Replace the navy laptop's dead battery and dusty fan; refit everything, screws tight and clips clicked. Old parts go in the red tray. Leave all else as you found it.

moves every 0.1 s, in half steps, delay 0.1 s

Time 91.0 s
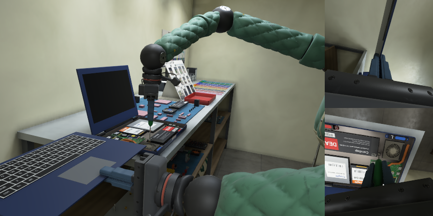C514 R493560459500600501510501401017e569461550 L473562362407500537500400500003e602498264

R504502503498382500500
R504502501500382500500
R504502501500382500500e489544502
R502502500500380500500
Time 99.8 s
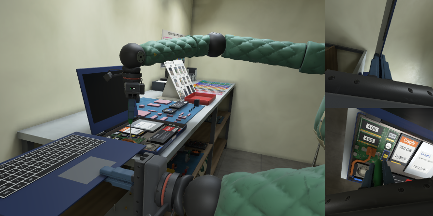C514 R475561463500600501472499596017e564489552 L473562362407500537500400500003e602498264

hold
hold
R504498501500500500500
R504494501500508500500
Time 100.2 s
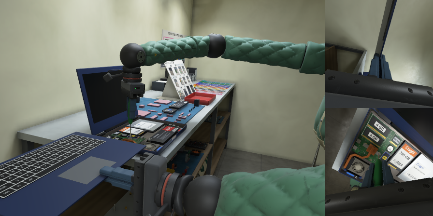C514 R475561463500600500456500590017e564490552 L473562362407500537500400500003e602498264

R504492501500546500500
R504492501500588500500
R504494501500608500500
R502496500500614500500
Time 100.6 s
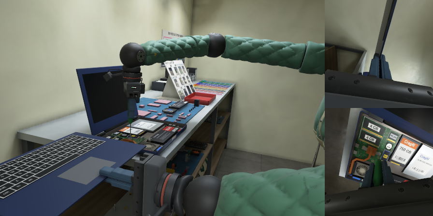C514 R475560463500600500485500599017e564489552 L473562362407500537500400500003e602498264

R502496502500616502500
R502496502500614502500e495492483
R502496500500614502500
R502496500500616500500
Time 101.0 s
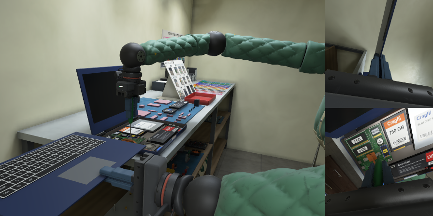C514 R475560463500600500562500578017e564487552 L473562362407500537500400500003e602498264

R504498501500614500500
R504496501500616500500
R504496501500614502500e493494481
R502496502500614502500
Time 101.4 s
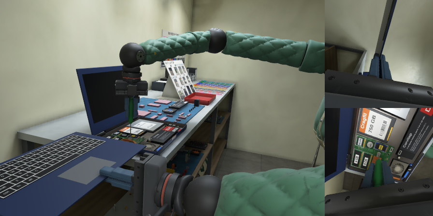C514 R475560463500600500600500508017e564484551 L473562362407500537500400500003e602498264

R502494502500614502500
R504496501498616500500e492490476
R504496501500614500500
R502496500500616500500
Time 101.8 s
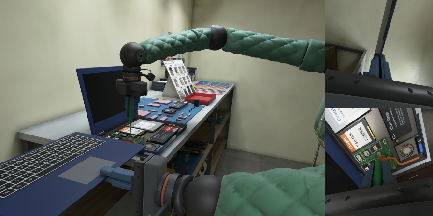C514 R475560463500600500574500433017e565480550 L473562362407500537500400500003e602498264

R504496501500614500500
R502496502500612500500
R502496502500616500500
R504496503500616500500e495484473
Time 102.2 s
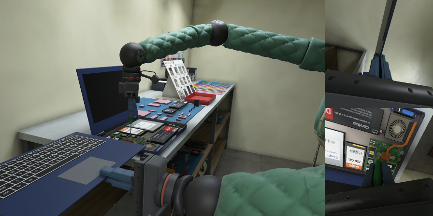C514 R475560462500600500501500400017e565475548 L473562362407500537500400500003e602498264

R504496503500616500500
R504496501500616500500
R504496501500616500500
R502496500502618500500
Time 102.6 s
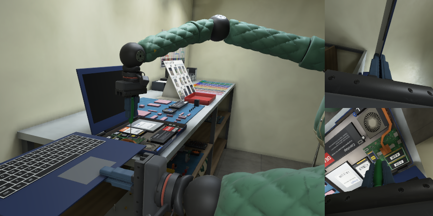C514 R475560463500600500427500431017e565470546 L473562362407500537500400500003e602498264

R502496502502620500500
R504496501500618500500
R504496503500616500500e496480465
R504500501500576500500
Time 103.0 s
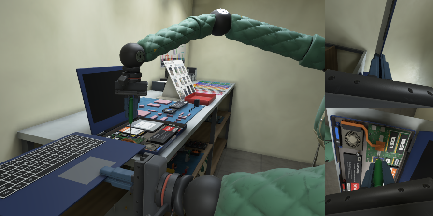C514 R475560463500600500401500510017e566463542 L473562362407500537500400500003e602498264

R504504501500526500500
R502504502500464500500
R502502500498414500500
R502502500498386500500
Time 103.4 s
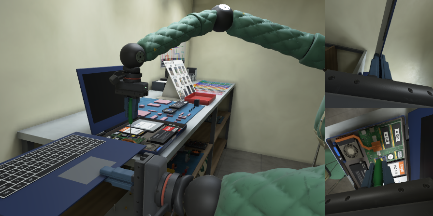C514 R475561463500600501406500533017e566461540 L473562362407500537500400500003e602498264

R504502501498382500500
R504502501498378500500
R504502501498380500500
R504502501498378500500
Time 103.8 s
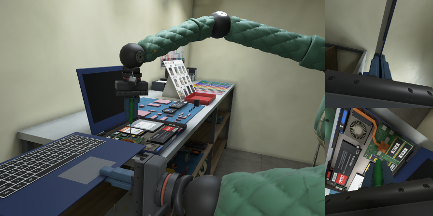C514 R475561463500600501411501455017e565468544 L473562362407500537500400500003e602498264

R504502501498380500500e490544500
R502504500498380500500
R502504500498378500500
R502504500498378500500
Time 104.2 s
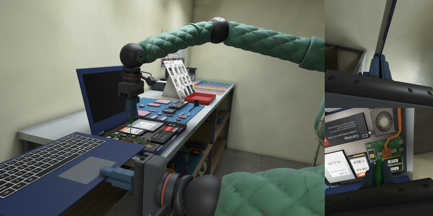C514 R475561463500600501475501403017e565473547 L473562362407500537500400500003e602498264

R504504501498378500500
R504504501498378500500e491538494
R504504501498378500500
R504504501498382500500
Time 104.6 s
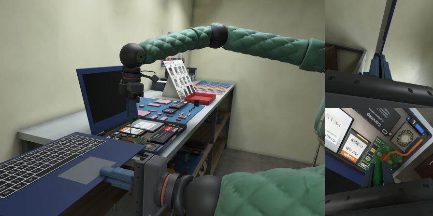C514 R475561463500600501557501418017e564479549 L473562362407500537500400500003e602498264

R504504501498382500500e492552499
R504504501498384498500e492564499
R504504501498386498500
R504504501498386500500
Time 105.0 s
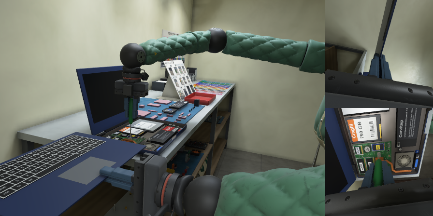C514 R475561463500600501599500486017e564485551 L473562362407500537500400500003e602498264

R504504501498384500500
R504504501498386500500
R502504500498384498500
R504504501498382498500
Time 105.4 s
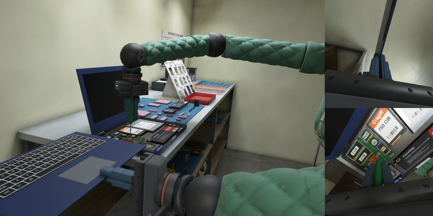C514 R475561463500600501579500561017e564489552 L473562362407500537500400500003e602498264

R504504501498382500500
R504504501498386500500
R504504501498386500500
R504504501498384500500
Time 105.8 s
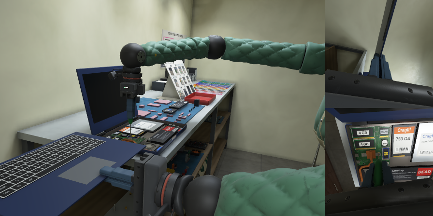C514 R475561463500600501510499599017e564492553 L473562362407500537500400500003e602498264

R504504501498392500500
R504504501500430500500
R504504501500470500500
hold
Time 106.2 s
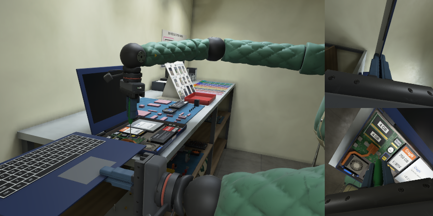C514 R475561463500600501444499583017e564494553 L473562362407500537500400500003e602498264

hold
R502498502
R502494502498506500500
R504492501498544500500e495498485
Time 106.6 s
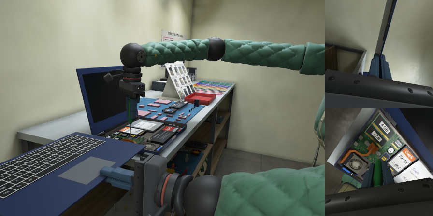C514 R475560463500600501442499582017e564494553 L473562362407500537500400500003e602498264

R504492501500586500500
R504494501500608500500
R504496503500610500500
R502496502500610502500
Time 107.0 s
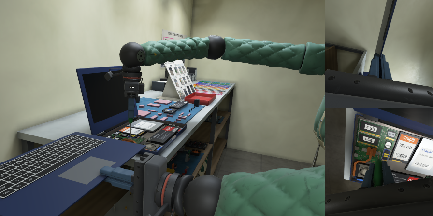C514 R475560462500600500498500600017e564492553 L473562362407500537500400500003e603499264

R502496502500614502500
R502496500500612500500
R504496501500614500500
R504496501500614500500
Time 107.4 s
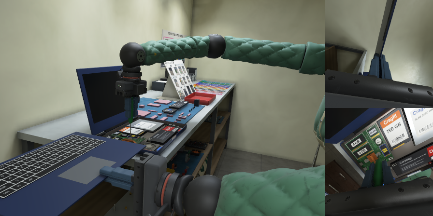C514 R475560463500600500571499570017e564490552 L473562362407500537500400500003e602499264

R502496500500612502500e495492483
R502498500500612500500
R504496503500612500500
R504498503500614500500
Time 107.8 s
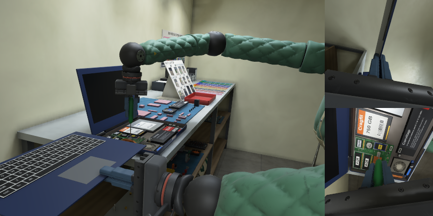C514 R475560463501600500600499498017e564487552 L473562362407500537500400500003e602498264

R502494500500614502500
R502496500500612502500
R504496501500614500500
R504498503500612500500e494490479
